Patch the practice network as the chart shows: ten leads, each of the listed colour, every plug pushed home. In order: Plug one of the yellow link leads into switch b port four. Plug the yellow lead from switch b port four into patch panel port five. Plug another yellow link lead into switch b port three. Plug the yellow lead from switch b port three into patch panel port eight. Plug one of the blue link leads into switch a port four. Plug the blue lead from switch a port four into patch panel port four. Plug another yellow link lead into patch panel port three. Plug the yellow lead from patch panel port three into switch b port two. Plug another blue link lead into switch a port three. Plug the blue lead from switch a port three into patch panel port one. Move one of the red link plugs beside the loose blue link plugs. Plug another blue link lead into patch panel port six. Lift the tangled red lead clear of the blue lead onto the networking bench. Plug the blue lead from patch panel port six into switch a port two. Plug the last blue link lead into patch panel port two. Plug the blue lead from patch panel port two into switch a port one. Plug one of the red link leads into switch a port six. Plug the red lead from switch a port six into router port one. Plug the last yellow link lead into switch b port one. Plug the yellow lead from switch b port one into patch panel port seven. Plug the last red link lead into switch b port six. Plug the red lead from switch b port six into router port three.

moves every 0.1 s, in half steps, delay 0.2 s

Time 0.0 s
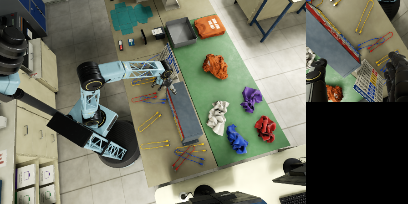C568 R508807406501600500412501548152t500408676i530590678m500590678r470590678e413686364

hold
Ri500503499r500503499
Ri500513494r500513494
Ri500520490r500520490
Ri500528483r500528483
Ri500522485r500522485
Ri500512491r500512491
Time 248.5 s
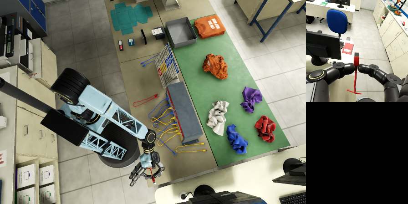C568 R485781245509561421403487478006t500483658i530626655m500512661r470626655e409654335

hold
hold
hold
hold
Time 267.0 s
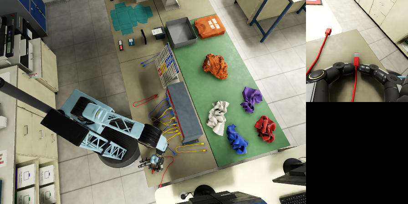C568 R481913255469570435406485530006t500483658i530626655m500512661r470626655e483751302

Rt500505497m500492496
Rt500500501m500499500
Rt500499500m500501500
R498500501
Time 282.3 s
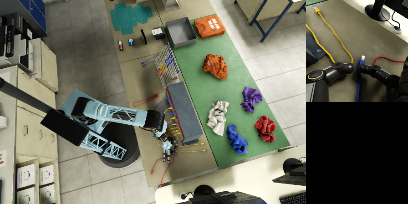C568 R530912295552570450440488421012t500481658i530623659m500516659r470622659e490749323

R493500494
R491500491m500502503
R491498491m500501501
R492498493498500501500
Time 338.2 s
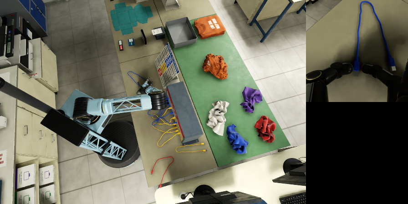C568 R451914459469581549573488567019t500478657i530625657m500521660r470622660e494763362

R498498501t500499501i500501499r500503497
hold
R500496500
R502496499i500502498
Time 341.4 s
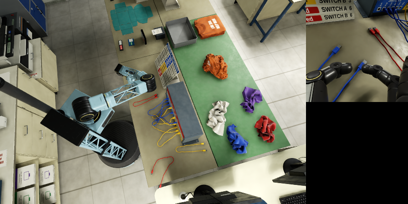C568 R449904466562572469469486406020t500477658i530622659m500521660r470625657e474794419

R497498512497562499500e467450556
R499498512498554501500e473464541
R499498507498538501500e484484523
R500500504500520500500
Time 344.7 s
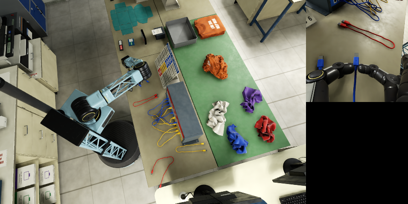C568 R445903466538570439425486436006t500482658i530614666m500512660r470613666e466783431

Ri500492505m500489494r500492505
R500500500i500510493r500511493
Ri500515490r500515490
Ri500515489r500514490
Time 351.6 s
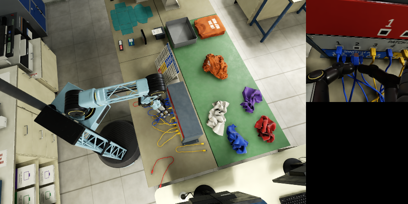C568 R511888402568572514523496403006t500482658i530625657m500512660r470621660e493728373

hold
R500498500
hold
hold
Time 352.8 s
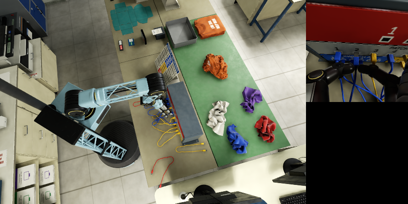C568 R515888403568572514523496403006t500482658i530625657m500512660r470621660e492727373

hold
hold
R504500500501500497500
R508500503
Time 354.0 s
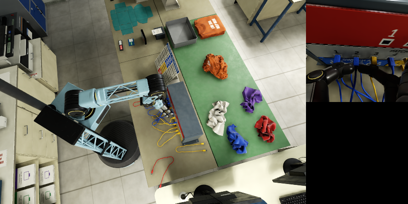C568 R517888403573567514523495403007t500482657i530625657m500512660r470621660e493731373

R507500501t500505497i500502498m500491496r500504496
R503500501t500502499i500501500m500497499r500502499
R497500499t500499500m500501500r500501500
hold
Rt500499500
R497500499504502500500t500498500m500504500
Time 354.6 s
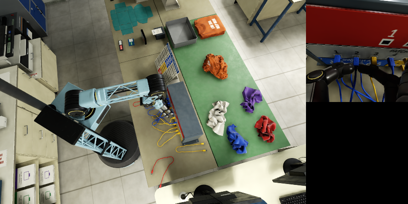C568 R516888403573567514523495403007t500481657i530624657m500512660r470622660e493731373

R493500499511506499500t500494500m500508500r500502498
R490502498518510496500t500496500r500503497
R488504499521512492500t500498501i500500499r500504497
R491506500521510492500r500505496
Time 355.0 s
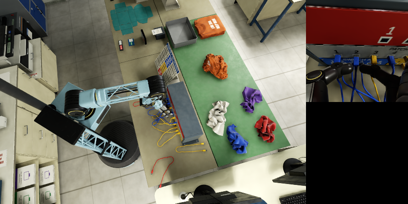C568 R516888403574566515520500402016t500478657i530624657m500517660r470621661e493732372

R494504501514508493500i500502498
R496502500509504496500i500503497
Ri500503497
Ri500505496
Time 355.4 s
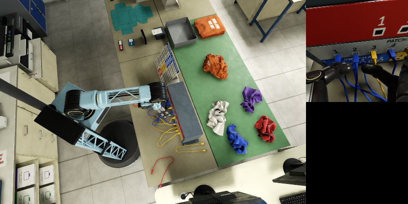C568 R514889403578560518514512402020t500477658i530621660m500520660r470624658e494740365

Ri500503497
hold
Ri500504496
R500502500
R499506498i500505496
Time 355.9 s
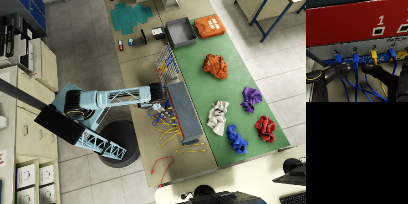C568 R514889403578560518514512402020t500477658i530620661m500520660r470623658e495740365

R497508499i500505496
hold
R500502500i500501499
Ri500501499
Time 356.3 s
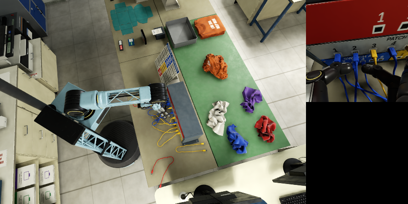C568 R514890403578560518514512402020t500477658i530624658m500520660r470623658e495742365

R500500500
Rt500504500m500497501
Rt500505500m500496501
Rt500505500m500495500
Rt500504500m500495500
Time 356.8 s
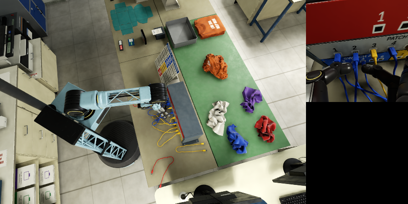C568 R514890403578560519514512402019t500478658i530623658m500520660r470623658e495742365

Rt500504500
Rt500503498i500500499m500494497r500500499
Rt500500499i500501499m500499500r500501498
Rt500501499m500497499r500502498
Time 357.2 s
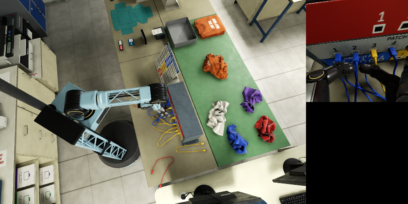C568 R514890403578560518514512402007t500483658i530623658m500514660r470623658e495742365

Rt500504497i500501499m500492496r500501499
Rt500499500i500503497m500499500r500505496
Rt500500501i500504496m500503501
Rm500504502
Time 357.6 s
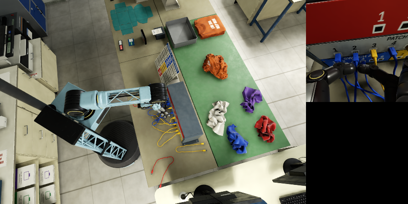C568 R514890403578560518514512402002t500485657i530621660m500510659r470620661e495742365

Rr500504496
R500498500i500503497
R500496500
R500494500r500504496
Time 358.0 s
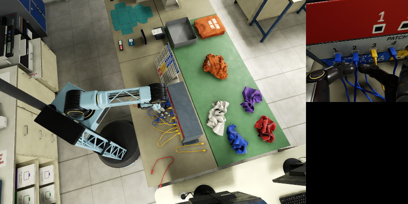C568 R514890403578560518514512402005t500484658i530621661m500513660r470623659e495742365

Ri500503497
R500496500
Ri500503497
Ri500503497r500504496
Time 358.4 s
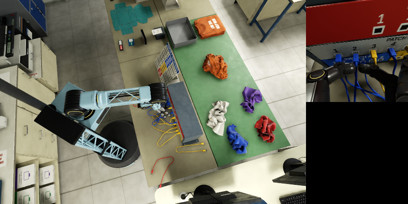C568 R514889403578560518514512402005t500484658i530619662m500513660r470622659e495741365

Ri500503497
Ri500503497
Ri500504496r500503497
hold
Ri500506495
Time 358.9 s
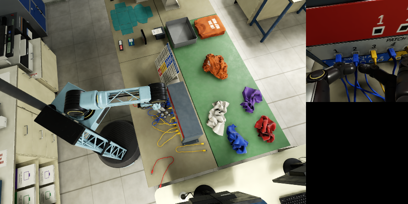C568 R514889403578560518514512402005t500484658i530615665m500513660r470622660e495740365

R503500501r500503497
R510498502
R515500504i500505496
R515500504i500505496
R518502505i500505496r500503497
R520504504i500504496
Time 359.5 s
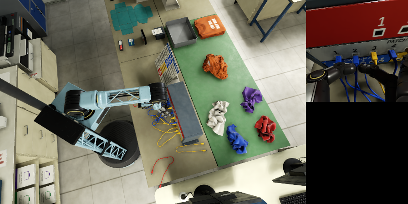C568 R515889404578560519514512402004t500486656i530619662m500513660r470621661e494740365

R520504504t500498504i500503497
R519504502t500497503i500501498m500496498
Rt500499502i500496503m500492496r500502498
Rt500501501i500492506m500488494r500498502
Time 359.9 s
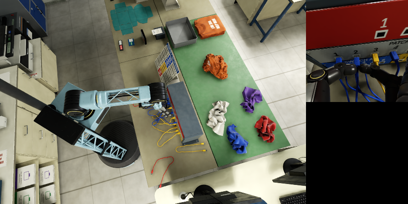C568 R516889404578560519514512402004t500487654i530624658m500515661r470619662e494740365

Rt500503500i500492506m500486492r500495504
Rt500504500i500492506m500484491r500494505
Ri500492505r500493505
Ri500492505r500494504
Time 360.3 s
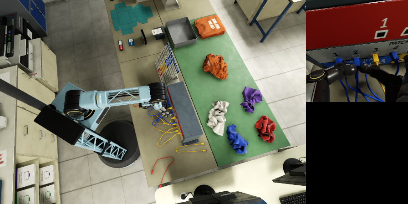C568 R516889404578560519514512402004t500487653i530617663m500514660r470617664e494740365

Ri500492505
hold
Ri500493504r500501499
hold
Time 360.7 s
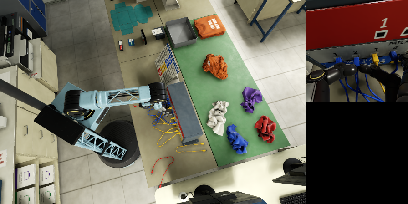C568 R517889404578560518514512402004t500487653i530610668m500514660r470607671e494740365

R512502501t500503501i500496503m500486493r500504498
R503500501t500498503i500502499m500494496r500509494
R498500501501498502500t500493504i500511493m500503499r500516488
R498500501t500491504m500507500r500511491
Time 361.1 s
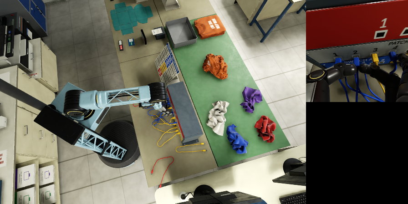C568 R516889404578560518513512402004t500487653i530608669m500514660r470605672e494740365

R498500501502498504500t500490504i500512491m500509501r500508493
R498500501502498508500t500490504i500509493m500505501r500508493
R496500497502498513500t500494502m500502500
R493498494502496519500t500499501
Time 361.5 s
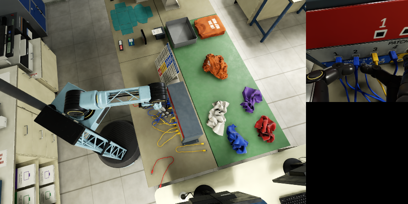C568 R516889404577561519514513402017t500479657i530620661m500520660r470619661e495738364

R490498494501494522500t500501500
R493496494501494517500t500502500
R495498498501496511500
hold
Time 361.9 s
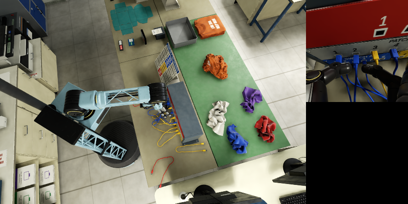C568 R514889403568570522515515402021t500476658i530625657m500521660r470625657e494731360

hold
hold
Rt500503500m500496500
Rt500505500m500495500
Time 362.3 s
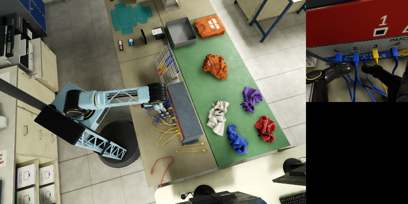C568 R514889403565572523516516403020t500477658i530625657m500521660r470625657e494730359

Rm500495500
Rt500504500m500495500
Rt500504500
Rt500501498i500499501m500497498r500499501
Rt500506496i500496503m500490494r500494505
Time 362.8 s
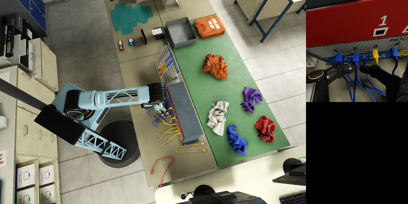C568 R514889403565572523516516403009t500482658i530625657m500515660r470625657e494730359

Rt500501500i500499500m500500501r500501500
R504498500t500502499i500499500m500496499r500499501
R510500502t500499502i500503498m500505503r500503497
R515500504
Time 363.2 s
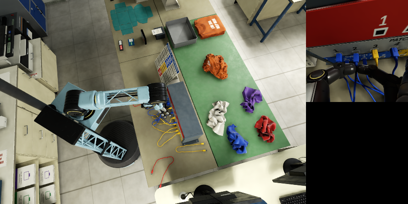C568 R514889403565572523516516403001t500485657i530622659m500510658r470622659e494730359

R516502506
R520502504
R525504506t500498502
R525504506500500500500m500501502
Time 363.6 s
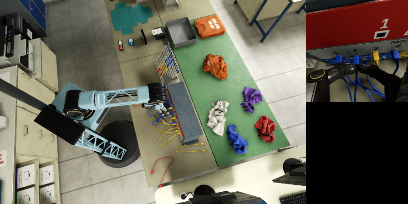C568 R515889404565572523516516403003t500486656i530625657m500512659r470624657e494730359

hold
Rt500500501i500498502m500497500r500498502
R515504504t500504499i500494505m500492497r500495504
Rt500506498i500492507m500489495r500493506
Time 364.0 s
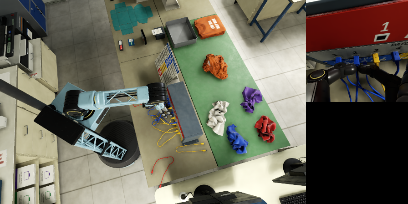C568 R517889404565572523516516403002t500487655i530625657m500513658r470624657e494729359

R510502502t500504499i500495504m500491497r500495504
R502500499t500498501i500500499m500498500r500500501
R497498499t500492502i500505496m500506502r500505496
Rt500490503i500510491m500509503r500506495
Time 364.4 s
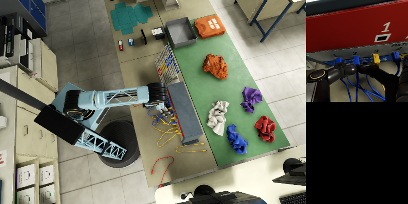C568 R517889404565572523516516403001t500487655i530617663m500512657r470618662e494729359

R490496498t500490503m500510503r500503497
R476490496t500492503i500505496m500507502r500505496
R455482493498496501500t500497501i500505496m500505501
R434472496498492501500i500503497m500501500r500503497
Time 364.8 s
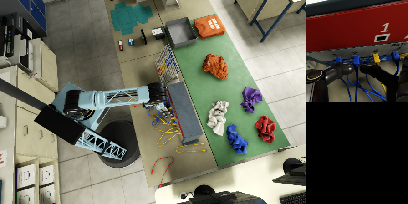C568 R516888403565572523516516403018t500478658i530622660m500519660r470621660e494729359

R418468505497484499500t500501500i500501499m500499500
R410466520495474498500t500501500i500501499
R408470535492466497500
R409474547491460495500
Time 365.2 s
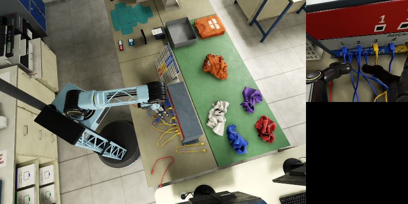C568 R501882404563573527524514404021t500476658i530623659m500521660r470625657e493725361

R417484559492454493500
R427496570492446493500
R436510581492442493500
R446520587491442491500
